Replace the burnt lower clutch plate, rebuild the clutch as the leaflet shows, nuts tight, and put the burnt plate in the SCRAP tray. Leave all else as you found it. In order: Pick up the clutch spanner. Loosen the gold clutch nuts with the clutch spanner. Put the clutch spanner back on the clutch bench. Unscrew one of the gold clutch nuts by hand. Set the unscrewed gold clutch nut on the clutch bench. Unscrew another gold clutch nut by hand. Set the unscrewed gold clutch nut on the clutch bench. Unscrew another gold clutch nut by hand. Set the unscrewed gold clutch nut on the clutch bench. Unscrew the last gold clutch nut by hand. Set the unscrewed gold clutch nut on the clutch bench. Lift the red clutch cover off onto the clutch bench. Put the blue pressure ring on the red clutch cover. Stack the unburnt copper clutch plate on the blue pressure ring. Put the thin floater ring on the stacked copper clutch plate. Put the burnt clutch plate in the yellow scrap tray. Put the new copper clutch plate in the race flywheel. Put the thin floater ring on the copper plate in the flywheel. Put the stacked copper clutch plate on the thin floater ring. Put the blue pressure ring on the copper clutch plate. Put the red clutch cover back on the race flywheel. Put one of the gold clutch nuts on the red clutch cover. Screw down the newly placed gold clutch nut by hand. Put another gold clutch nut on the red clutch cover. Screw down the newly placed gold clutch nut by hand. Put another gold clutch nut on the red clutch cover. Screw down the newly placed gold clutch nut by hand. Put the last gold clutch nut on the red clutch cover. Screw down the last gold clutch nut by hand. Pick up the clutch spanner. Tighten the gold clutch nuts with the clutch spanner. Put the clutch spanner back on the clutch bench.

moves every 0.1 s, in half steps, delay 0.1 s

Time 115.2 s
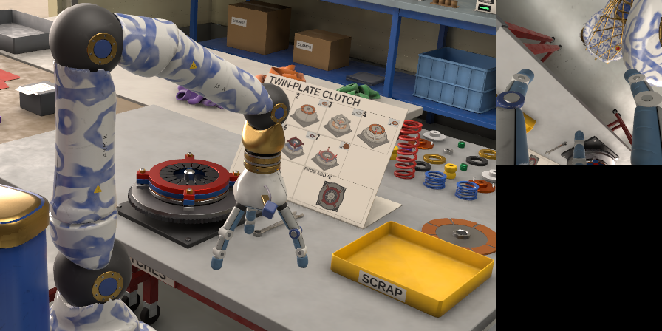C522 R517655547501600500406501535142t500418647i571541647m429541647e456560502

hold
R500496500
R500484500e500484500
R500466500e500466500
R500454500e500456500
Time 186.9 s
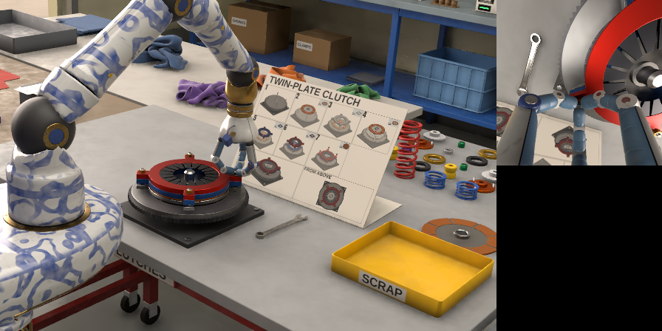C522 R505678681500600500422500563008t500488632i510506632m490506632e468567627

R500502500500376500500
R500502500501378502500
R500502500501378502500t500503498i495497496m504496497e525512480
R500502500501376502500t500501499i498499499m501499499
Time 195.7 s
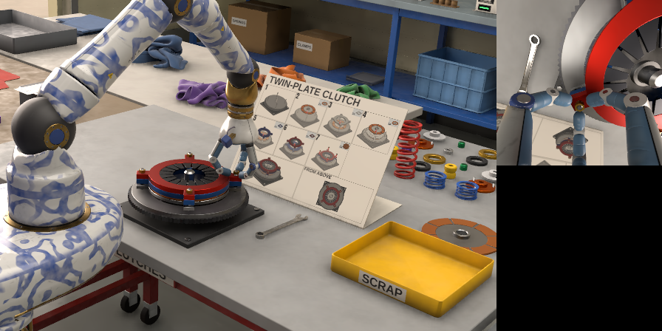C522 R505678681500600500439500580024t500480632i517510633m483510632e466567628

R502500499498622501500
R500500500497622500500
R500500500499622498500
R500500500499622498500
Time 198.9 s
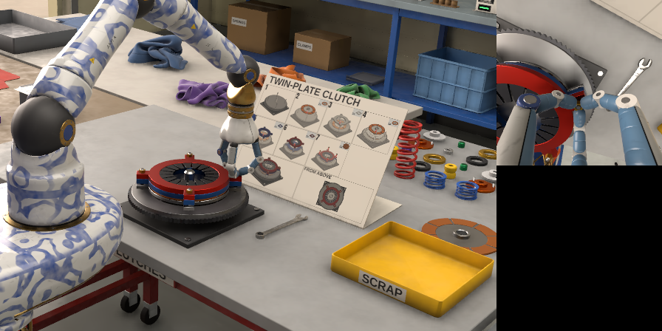C522 R505678682500600500578500438008t500487632i510505632m489507632e448570645

R499500498501376502500
R500500497501376502500
R500500497500376500500
R500500497501378502500
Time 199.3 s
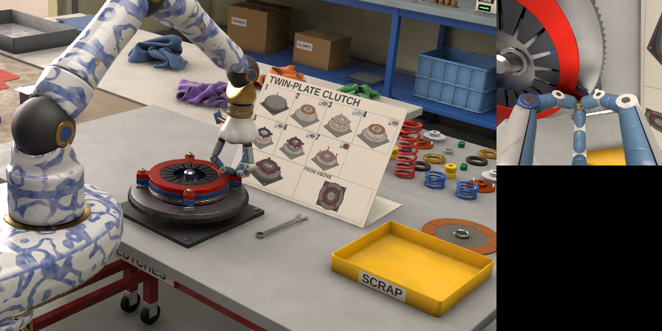C522 R505678682500600500597500522009t500487632i510505632m489507632e454568640

R500500497501378502500
R500500497501378502500
R500500497501378502500
R500500497501378502500
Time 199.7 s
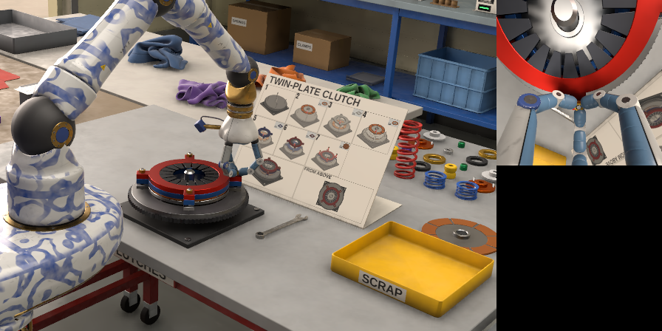C522 R505678682500600500543500590008t500487632i510506632m490507632e459567634

R502500499500376500500
R502500499500376500500
R502500499501378502500e524504479
R502500499501378502500
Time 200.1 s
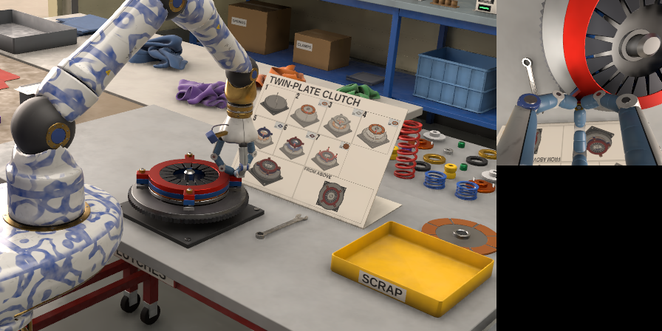C522 R505678681500600499456501590008t500488632i510506632m490507632e465567629

R500500500501378502500
R500500500501376502500
R500500500501376502500
R500500500503378500500
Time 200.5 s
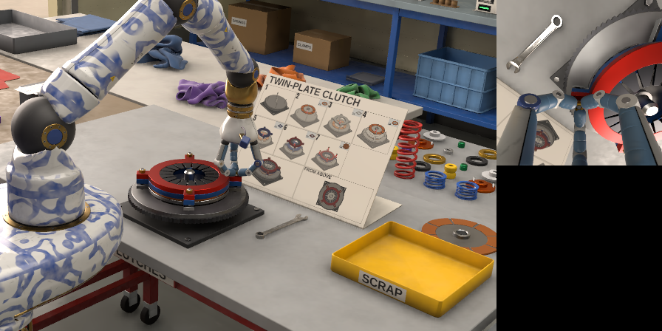C522 R505678681500600500403500522008t500488631i510506632m489507632e471568625

R500500500503378500500i494497496m504497497
R500500500500378500500t500501499i498499499m501499499
R500500500500384500500t500499500i501500500m500501500
R500500500501426502500t500499500i501501500m499501500
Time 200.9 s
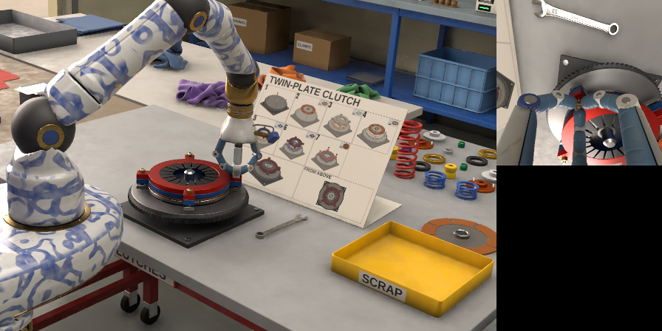C522 R505678681500600500422500438009t500487632i510506632m489507632e476571619

R499500498501480502500t500498500i502501500m499501500
R498500501500546500500t500498500i502501500m498501500
R498500501499596498500t500494500i506503500m495503500
R500500500499620498500m495502500
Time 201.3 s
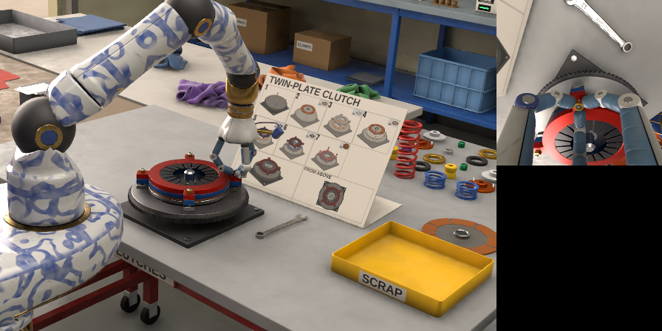C522 R505678681500600500435500424013t500485632i512507633m487508632e478572618

R500498500500624500500i504503500
R500498500500624500500t500499501
R500498500499622498500
R500500500497622500500
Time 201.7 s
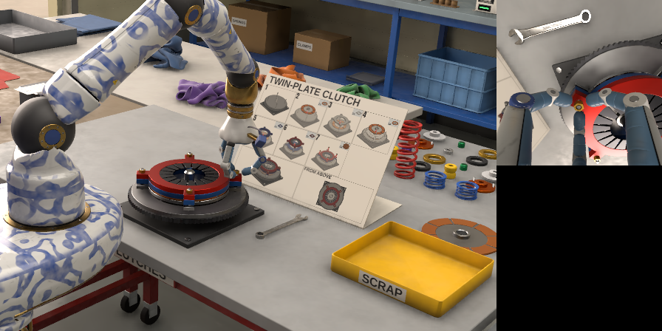C522 R505678681500600500400500502024t500480632i517510633m483510632e472569623

R500500500498624501500
R500498500500624500500
R500498500499622498500
R500500500499622498500
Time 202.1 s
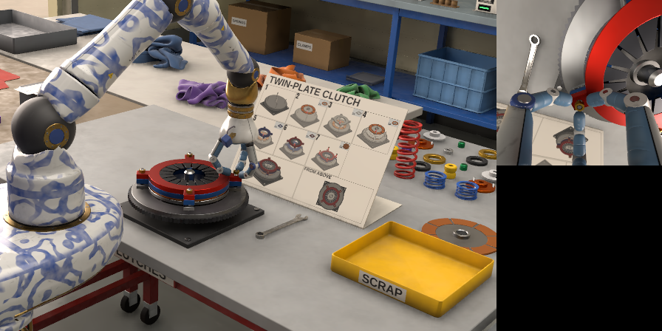C522 R505678681500600500439500580024t500480633i517510633m482510632e467567628

R500500500497622500500
R500498500498624501500
R500498500500622500500
R502500499499622498500
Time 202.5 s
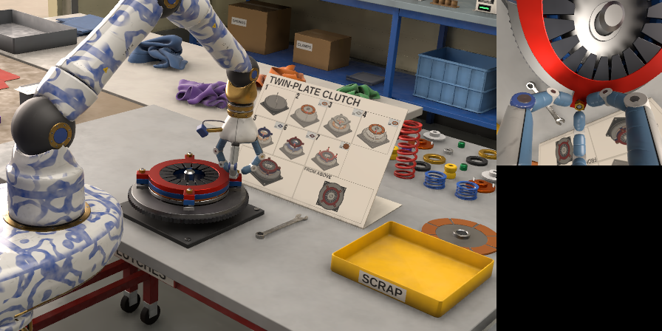C522 R505678681500600500525500597025t500480633i517510633m482510632e461567633

R500500500499622498500e467504529
R500500500499622498500
R500498500499624498500
R502498499500622500500
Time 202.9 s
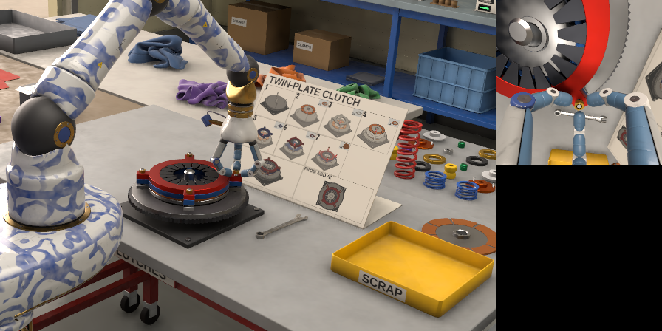C522 R505678682500600500591500542025t500480633i517510633m482510632e455567639

R502500499500622500500
R500500500499622498500
R500500500499624498500
R500498500499624498500
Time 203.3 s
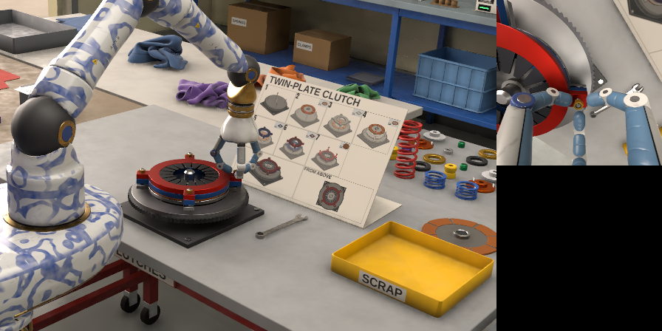C522 R505678681500600500589500455025t500480633i517510633m482510632e449569644

R502500499500622500500t500504500i498498500m502499500
R500500500500622500500t500506500i496497500m504497500
R500498500499624498500
R500498500497622500500t500504500i495498500m504497500
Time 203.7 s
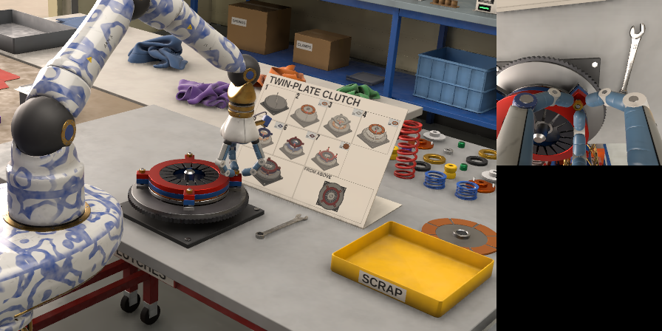C522 R505678682500600500520500402020t500483633i516509633m484509632e444572648

R500498500499614498500t500499500i495498500m504498500
R500500500500574500500i496498500m502499500
R500500500500528500500i496497500m499500500
Rt500501499i499499499m502499499
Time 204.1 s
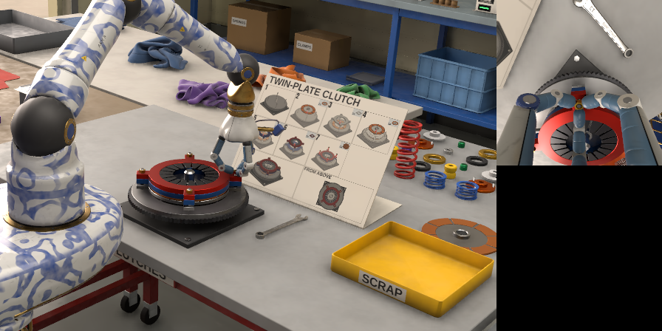C522 R505677682500600500447500415012t500485633i511507633m487507633e440576652

Rt500504498i496498497m505497497
Rt500506497i494496495m508496495
Ri493496495m508496495
R500500500500492500500t500504497i492495494m508495494
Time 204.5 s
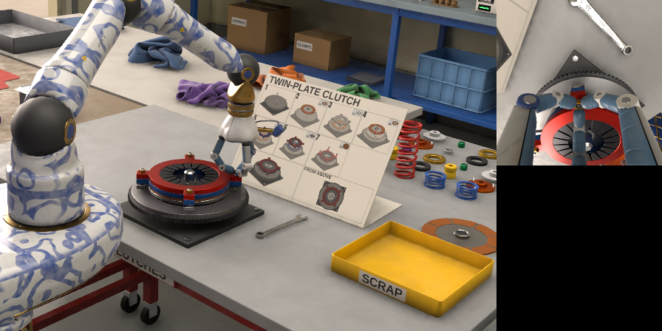C522 R505677682500600500446500416009t500487631i510506632m488507632e440576652

R500500500500454500500t500505497i491495493m510494493e505496496
R500500500500410500500
R500500500500388500500i490495492
R500500500501386502500
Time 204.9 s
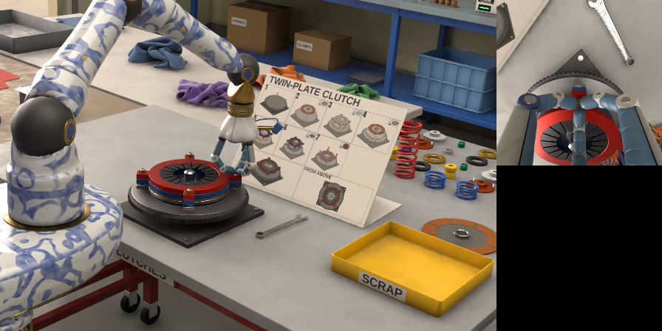C522 R505677682500600500476500403008t500488631i510505632m489507632e441575651

R500500500501386502500i490496493
R500500500501384502500t500506496
R499500498501384502500
R499500498501384502500
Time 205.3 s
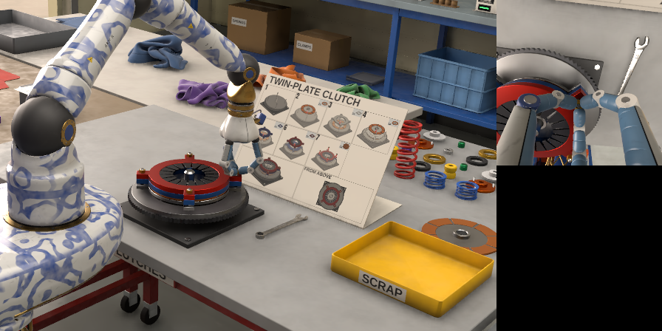C522 R505677682500600500556500417008t500488631i510505632m489506632e446571647

R500502497500384500500
R500502497500386500500
R500502497501386502500
R500502497501384502500
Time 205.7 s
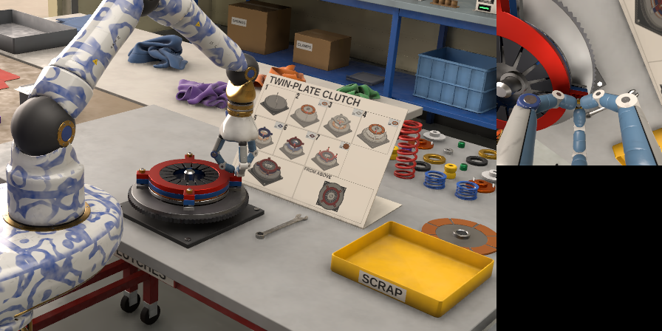C522 R505677682501600499599499487008t500488631i510505632m490507632e451568642

R500502497501384502500
R500502497501384502500
R500502497501386502500
R500502497500386500500i489497493m508494494
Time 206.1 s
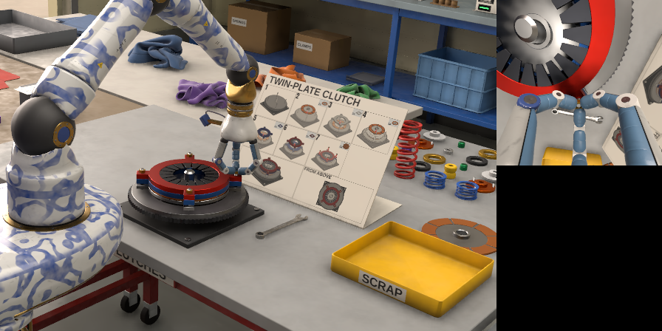C522 R505677682500600500576500565008t500488631i510505632m490507632e457567636

R500502497500386500500e521500484
R500502497501384502500
R500502497500384503500
R502502499500384500500
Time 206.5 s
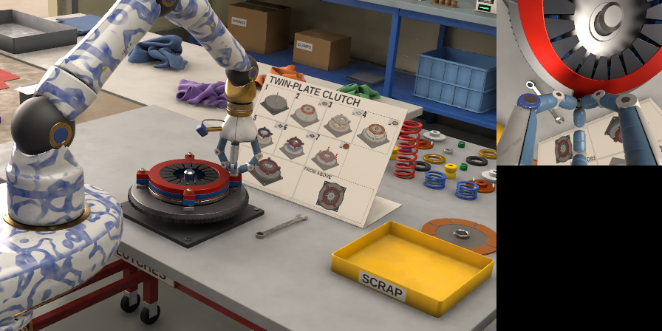C522 R505677682500600500502500600008t500488631i510505632m490507632e461566632

R502502499500386500500
R502502499500386500500
R502502499501386502500
R502502499501384502500
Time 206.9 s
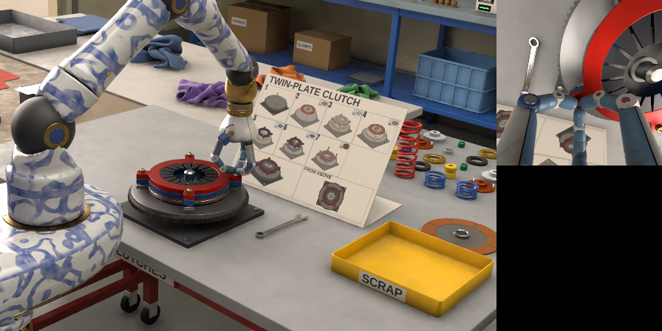C522 R505677681500600500427500568008t500488631i510505632m489507632e467567627

R500502500501384502500
R500502500500384500500
R500502500500386500500
R500502500500386500500
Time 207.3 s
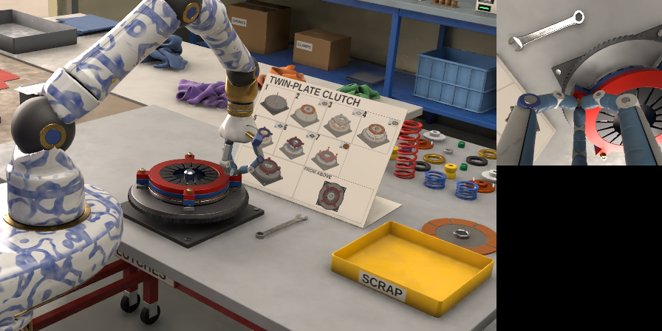C522 R505677681500600500400500490008t500488631i510505632m489507632e473569622

R500502500501386502500
R500502500501392502500
R499500498501432502500
R499496498500474500500
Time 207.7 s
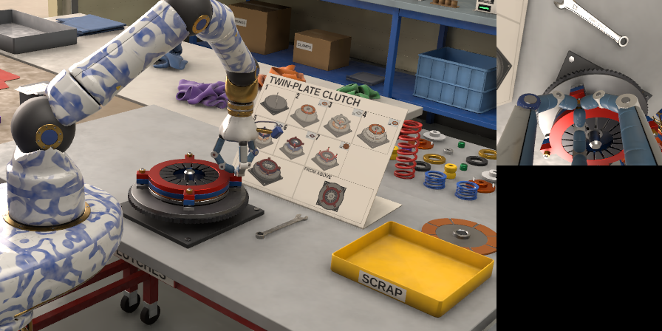C522 R505677681500600500439500421008t500488631i510505632m489507632e478571618

R497494500
R498494501i489497493m508493494
R500496500
hold
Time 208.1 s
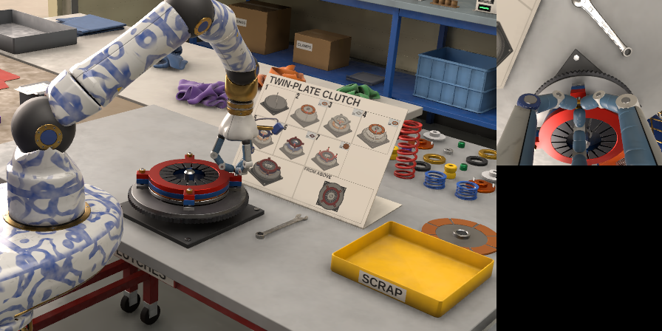C522 R505677681500600500449500414008t500488631i510506632m489506632e478571617

hold
hold
R499480498t500504497i492497495m507494494
R502464493500506500500t500503498i494498496m506495495e498486480
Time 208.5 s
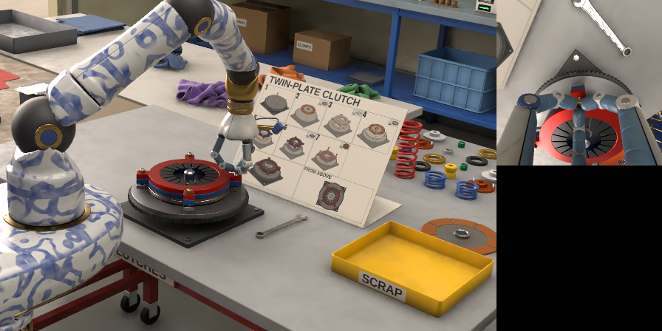C522 R505676681500600500449500414008t500488631i509506632m489506632e478571617

R506466479500540500500e494480476
R509482465500576500500t500504498i494497496
R513494454498600501500t500505497m507495494
R515500450498610501500i493496494m508495493
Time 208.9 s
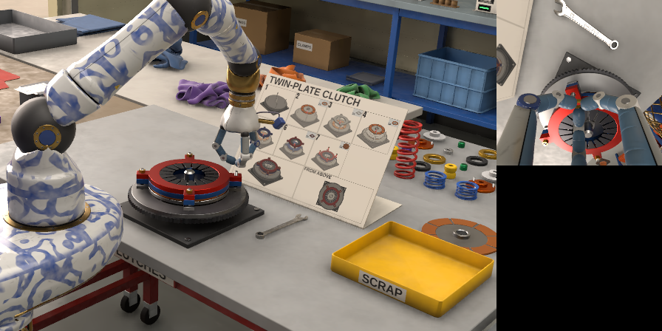C522 R506670677500600500427500431008t500487631i508506632m489506632e476567613

R516506449498612501500t500506496i492495494m509494493
R516508449499612498500
R515510450499612498500
R514514450498614501500
